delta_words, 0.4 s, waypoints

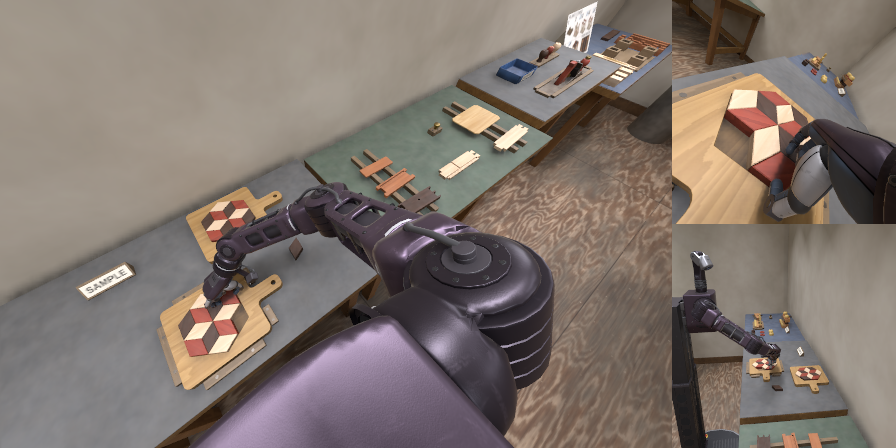R -300 675 184, 4 100 -7, -80 0 -61, 23, tips 13 15 91, 14 62 92, 5 38 53, -8 36 47, -18 35 43. Base. Head -40 57. Camera 704, 0 84 54, 100 0 0

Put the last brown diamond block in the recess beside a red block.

R right 8 up 19 away 7 tipaway 0 open 13t499492502i499510502m500500506r500498505l500498504 B500500500 E500500
